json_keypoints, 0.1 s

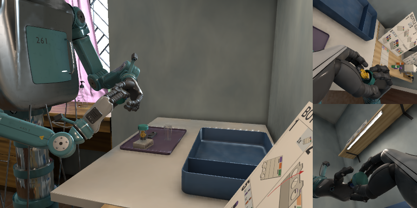R 401 -26 209, 18 97 14, 67 -23 70, 28, tips 15 23 124, 25 67 125, 6 66 125. L 406 -12 215, -12 -99 -7, -72 3 69, 52, tips 16 -13 124, 21 -80 125, 4 -80 126. Base. Camera 754 -732 326, -30 94 -17, 95 30 0
{"right": {"points": [379.4, -142.8, 192.0, 384.6, -20.5, 192.4, 417.1, -31.5, 226.4], "thumb": [15.1, 23.1, 124.2], "index": [24.5, 66.9, 125.2], "middle": [6.4, 66.0, 125.4]}, "left": {"points": [420.2, 107.2, 224.0, 379.9, -10.4, 240.2, 432.0, -12.9, 189.9], "thumb": [15.6, -12.7, 124.3], "index": [20.9, -80.1, 125.4], "middle": [4.3, -80.3, 125.8]}, "base": [0.0, 0.0, 0.000]}

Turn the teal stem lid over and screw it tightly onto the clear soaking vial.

{"right": {"points": [379.4, -142.8, 192.0, 389.6, -22.2, 197.6, 412.0, -29.8, 221.1], "thumb": [19.1, 56.3, 112.3], "index": [21.9, 50.9, 120.1], "middle": [5.6, 50.0, 119.0]}, "left": {"points": [420.1, 109.2, 224.0, 379.7, -8.3, 240.3, 432.0, -10.8, 189.9], "thumb": [14.7, -12.9, 124.3], "index": [20.8, -80.7, 125.4], "middle": [3.9, -80.8, 125.8]}}
